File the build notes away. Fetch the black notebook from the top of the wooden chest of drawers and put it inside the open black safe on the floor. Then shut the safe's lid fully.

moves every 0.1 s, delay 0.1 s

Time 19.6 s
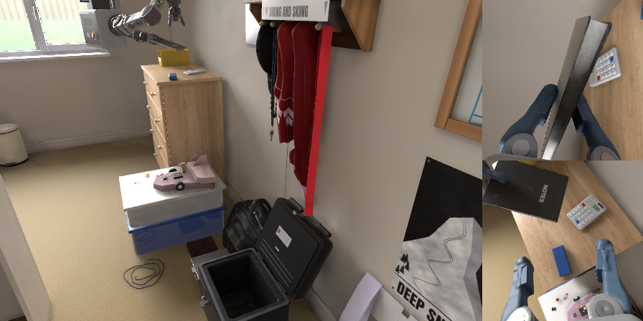C526 R402519767494574567600500510072e382504688 L362546826593522471479598506012e264517877

B494429450
B494427449
B494426448
B494426448
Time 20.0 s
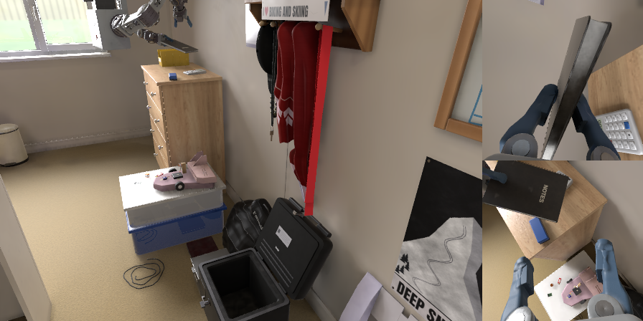C526 R418519724504574567600500495072e387504649 L388546788588522457481598509012e299517854

B494426448
B494427449
B494429450
B494431451
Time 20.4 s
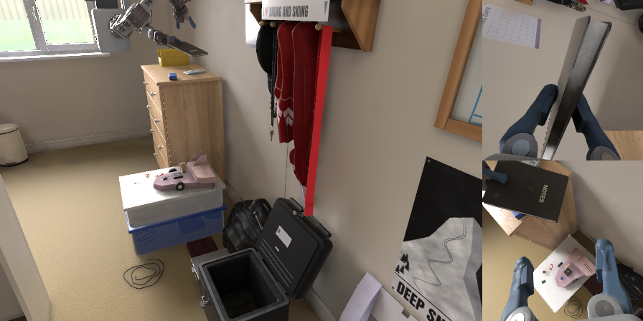C526 R428518678514574566598500479072e386504609 L409546746580522444482598512012e331517825

B495433452
B495435454
B496439457
B496443460
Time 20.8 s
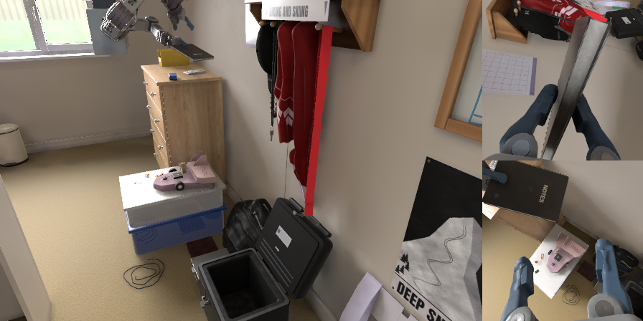C526 R431518634523574563594500465072e379504572 L422546704571522433484598515012e356517794

B496447463
B497452467
B498457470
B498463473
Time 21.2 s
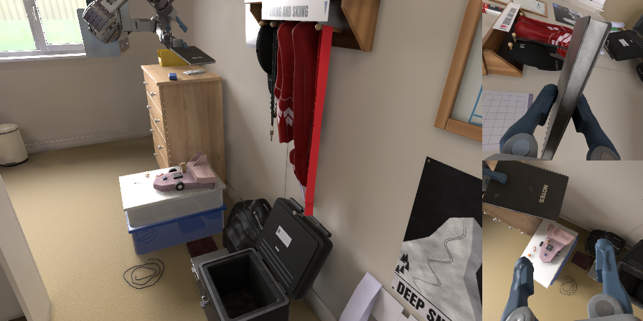C526 R429518600530574560589500455072e370504544 L427546670563522426486598516012e372517767

B498468477
B498474482
B499480487
B500487491
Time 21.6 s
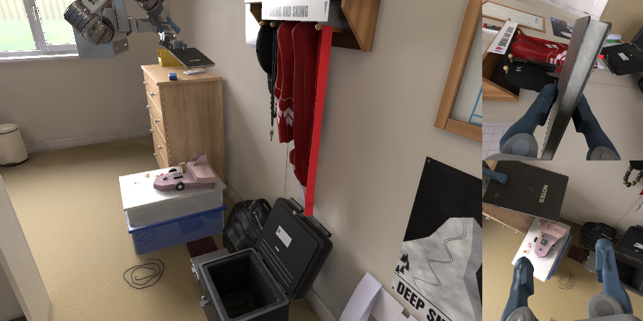C526 R426518579534574558586500449072e363504527 L429546649558522421487598517012e381517750

B500493495
B501496498
B503495499
B506489499
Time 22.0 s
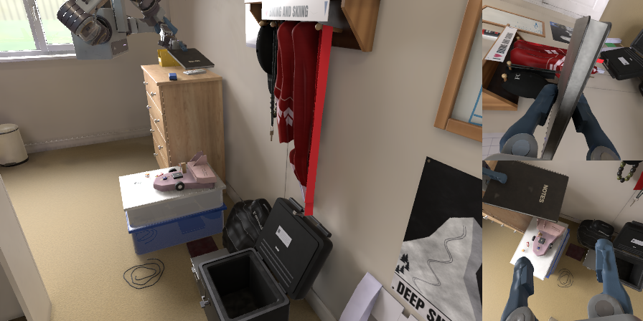C526 R425519573535574557585500447072e361504523 L429546644556522420487598518012e383517745

B510482499
B514476498
B517471497
B520465497
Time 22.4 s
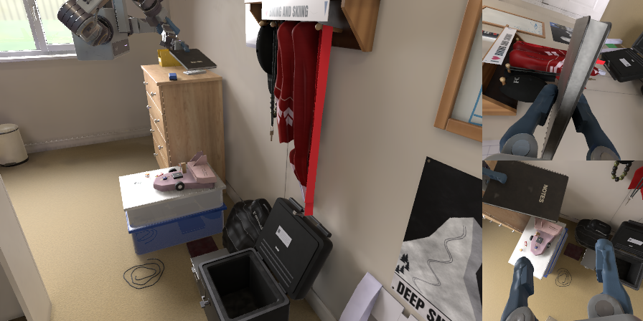C526 R429519567536574557585500447072e365504516 L434546637556522420488598518012e388517738

B522460497
B525456497
B528452496
B530448496
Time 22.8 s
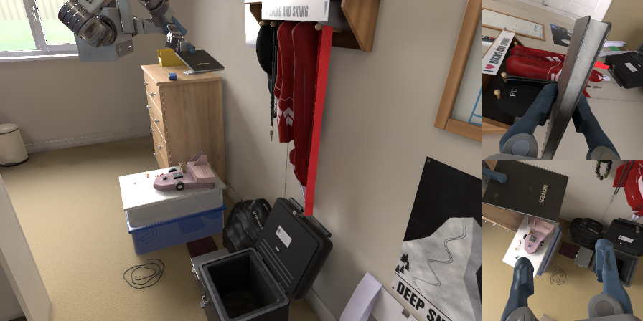C526 R438519550536574557584500446072e374504500 L444546620555522420488598518012e399517721

B531445495
B533442495
B534440495
B535438495
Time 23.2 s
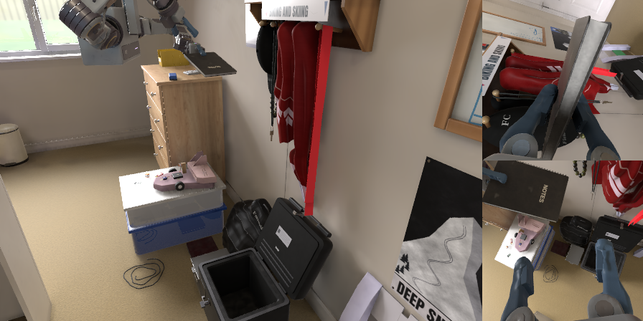C526 R452519525537574556584500445072e387504476 L458546596554522419488598518012e415517698

B536437495
B537436495
B536436495
B536437494
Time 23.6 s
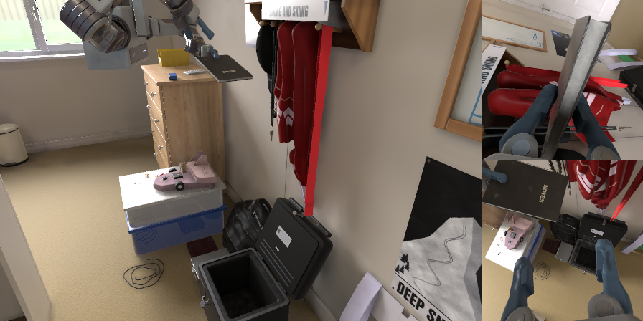C526 R467519497538574556583500444072e401504449 L475546568553522418488598518012e432517670

B535438494
B534440495
B533443496
B531446496
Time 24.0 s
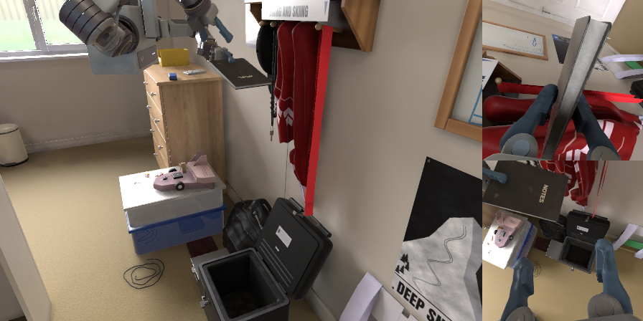C526 R481518469539574555582500442072e415504422 L490546539552522417489598518012e449517642

B529449496
B527452496
B525457496
B522462496
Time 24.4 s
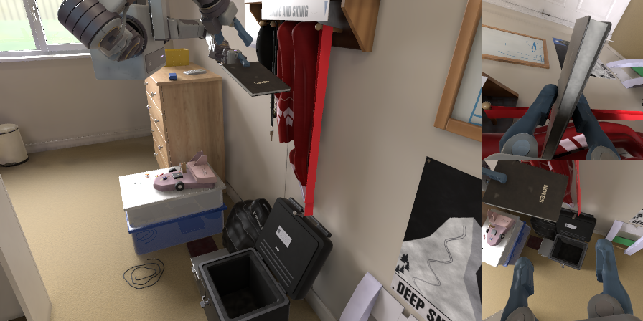C526 R493519445539574554581500441072e426504399 L503546516551522417489598518012e463517619

B519467497
B516472498
B513477499
B509483499
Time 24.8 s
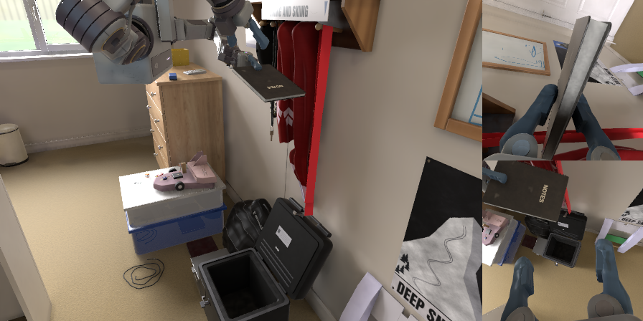C526 R501518430540574554581500441072e433504384 L511546500550521416489598518012e472517604

B506490499
hold
hold
hold
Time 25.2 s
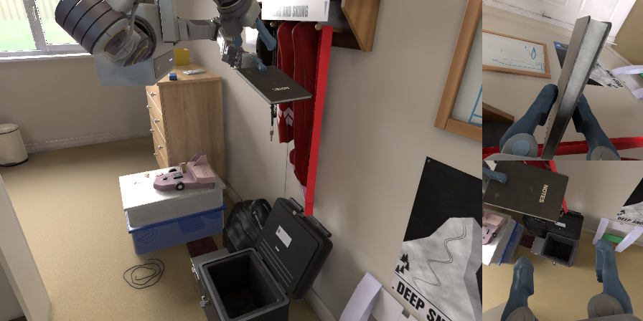C526 R503518424540574554580500441072e436504379 L514546494550521416489598518012e475517599

hold
hold
L500500500
R500503500 L500502500
R500506500e500506500 L500506500e500506500
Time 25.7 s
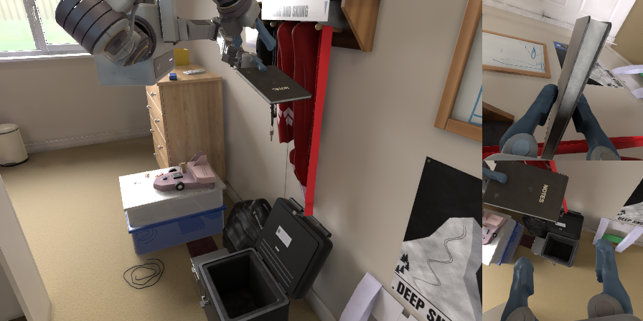C526 R503519425540574554580500440072e436504379 L514546495550522416489598519012e475517599

R500511500e500511500 L500510500e500510500
R500515500e501516500 L500514500e500515500
R500519500e501519500 L500518500e500520501
R500523500e499522500 L500522500e500523500
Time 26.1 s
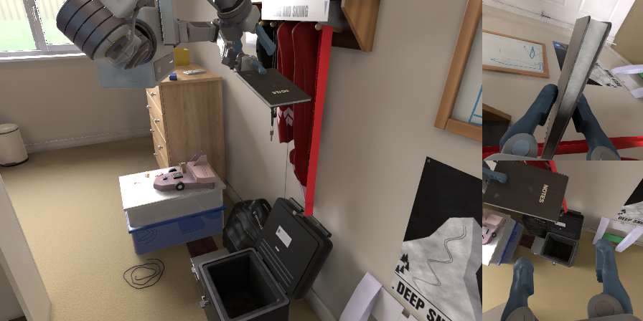C526 R503521425540574554580500440072e436507379 L514549495550522416489598518012e475520599

R500527500e499526500 L500527500e500527500
R500531500e499530500 L500531500e500531500
R500533500e499532500 L500533500e500533500
R500534500e499533499 L500533500e500534500
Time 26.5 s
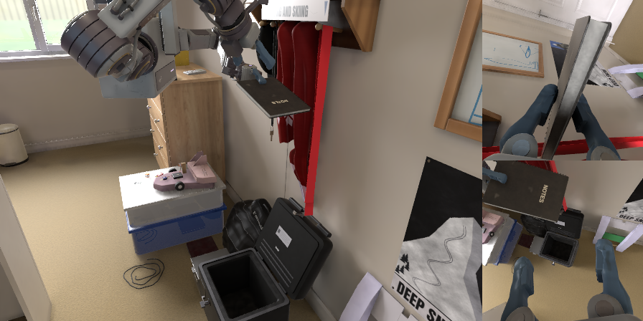C526 R503530425540574554580500440072e435514379 L514558495550522416489598519012e476528599

R500530500e500530500 L500529500e499531501
R500530500e500529500 L500528500e499530501
R500528500e500528500 L501527500e499529501
R500527500e500527500 L500527500e500528500
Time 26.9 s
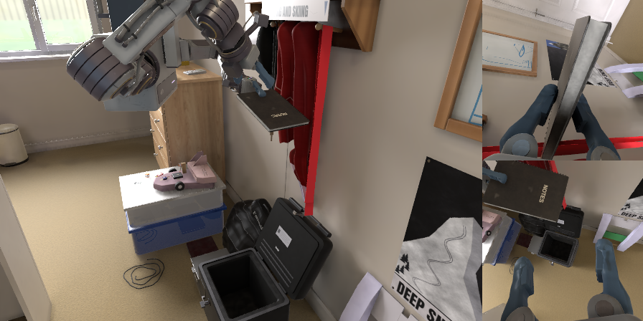C526 R503540425540574554580500440072e435524379 L514568495550522416489598519012e476538599

R500526500e500526500 L500525500e500527500
R501525500e500525500 L500525500e500526501
R501527500e500527500 L500526500e499527501
R500529500e500529500 L500528500e499529501
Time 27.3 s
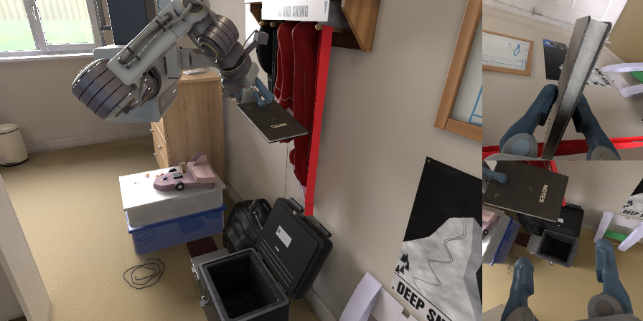C526 R503548425540574554580500440072e435533379 L514576495550522416489598518012e476546599

R500529500e500529500 L500528500e499530501
R500528500e500528500 L500527500e499529501
R500527500e500527500 L501526500e499528501
R500525500e501526500 L501524500e499526501
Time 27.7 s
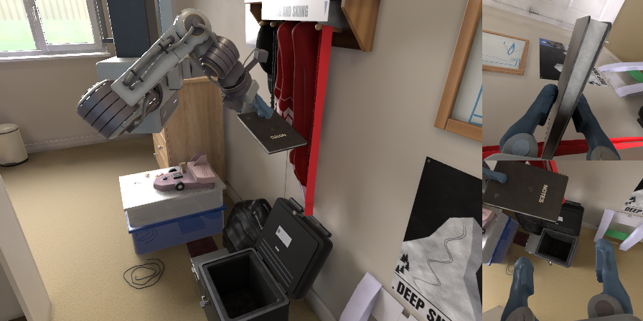C526 R503557425540574554580500440072e435542379 L513585495550522416489598519012e476555599

R500523500e501524500 L500523500e500525501
R500524500e500524500 L500523500e500525500
R500524500e500524500 L500523500e500525500
R500525500e499524500 L500524500e500525500
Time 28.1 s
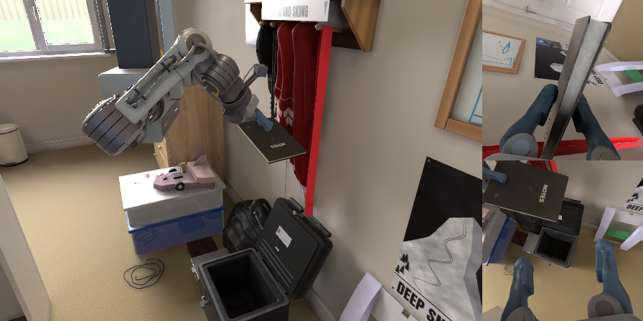C526 R503565425540574554580500440072e435550379 L514593495550522416489598519012e476563599

R500524500e500524500 L500523500e500525500
R500523500e500523500 L500523500e500524500
R500522500e500523500 L500522500e500523500
R501524500e500524500 L500523500e500525501
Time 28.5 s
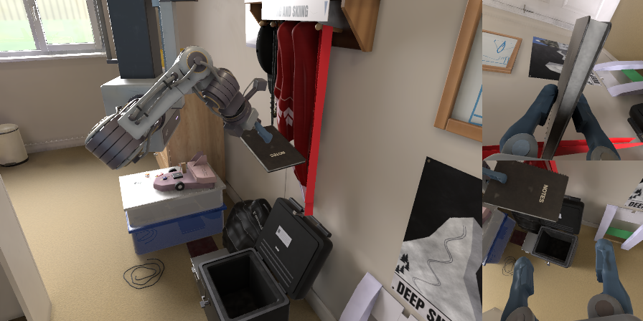C526 R503573425540574554580500440072e435557379 L514601495550522416489598519012e476571599

R501525500e500525500 L500524500e499526501
R500526500e500526500 L500525500e499527501
R500526500e500526500 L501525500e500527500
R500526500e500526500 L501525500e500527500
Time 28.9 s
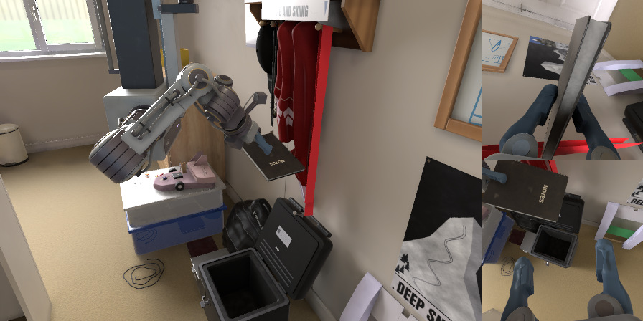C526 R503580425540574554580500440072e435565379 L513608495550522416489598519012e476578599

R500525500e500526500 L500525500e500526500
R500526500e500527500 L500526500e500527500
R500528500e500528500 L500527500e500528500
R500528500e500528500 L500527500e499529501
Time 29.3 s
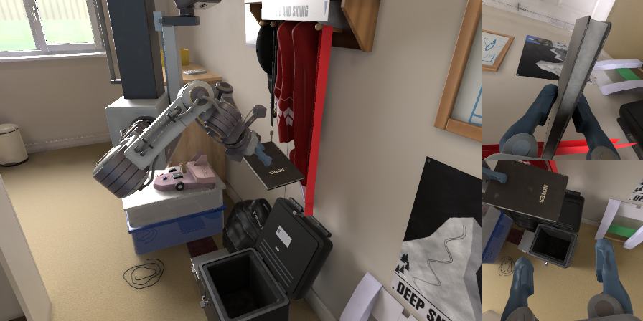C526 R503589425540574554580500440072e435573379 L514617495550522416489598519012e476587599

R500528500e500528500 L500527500e499529501
R500527500e500527500 L500526500e499529501
R500526500e500526500 L500525500e499528500
R501525500e500525500 L500524500e500526500
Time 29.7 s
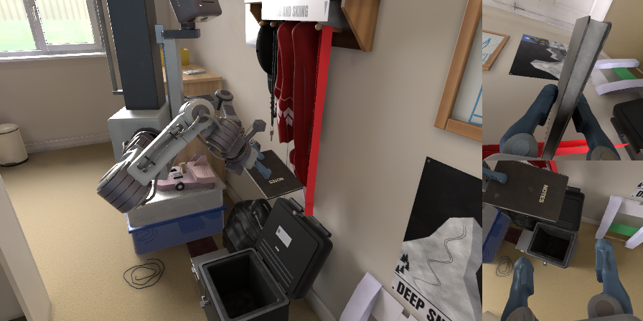C526 R503597425540574554580500440072e435582379 L514625495550522416489598519012e476595599

R501525500e500526500 L501525500e500526500
R500528500e500528500 L500527500e500528500
R500527500e500528500 L500527500e500528500
R500528500e500528500 L500527500e499529501
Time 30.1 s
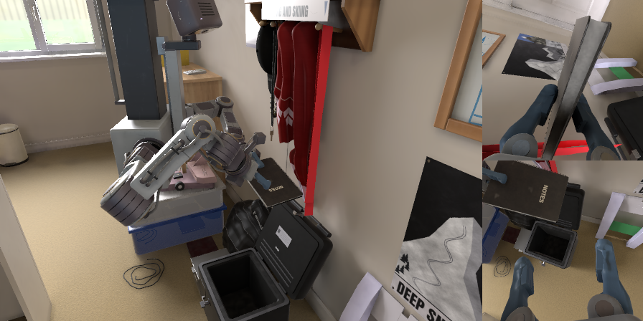C526 R503606425540574554580500440072e435590379 L514634495550522416489598519012e476604599

R500526500e501527500 L500525500e499528501
R500524500e501525500 L501522500e499526501
R500520500e501522501 L501519500e499522501
R500516500e501518501 L500515500e499518501
